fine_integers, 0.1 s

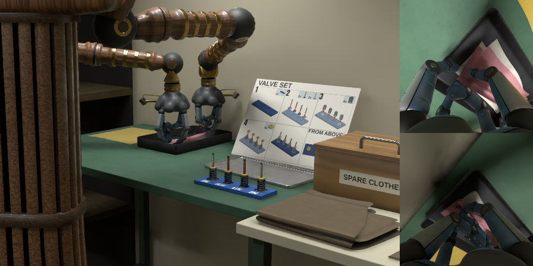R 746 -448 881, 0 0 -100, -82 57 0, 0, tips 0 35 115, 9 0 178, 0 -7 139, -10 1 178. L 579 -332 880, 0 0 -100, 57 82 0, 29, tips 0 17 179, 37 0 179, 0 -32 179, 26 0 114. Base. Camera -1744 -708 1377, 97 11 -20, 12 -99 0
74586,-44771,88068,-14543,27837,-25,0,0,3476,11453,888,30,17775,-32,-738,13936,-1026,56,17803,57897,-33150,88005,9373,29947,14,2905,0,1696,17920,3738,-2,17868,-49,-3169,17927,2590,-8,11358,0,0,0

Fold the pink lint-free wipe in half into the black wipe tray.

74584,-44775,88067,-14544,27837,-22,0,0,3447,12135,1488,30,17875,-31,-1284,12978,-1626,-44,17903,57893,-33151,88004,9373,29945,10,2972,0,1698,17919,3771,2,17880,-49,-3240,17949,2564,-9,11370,6,8,3
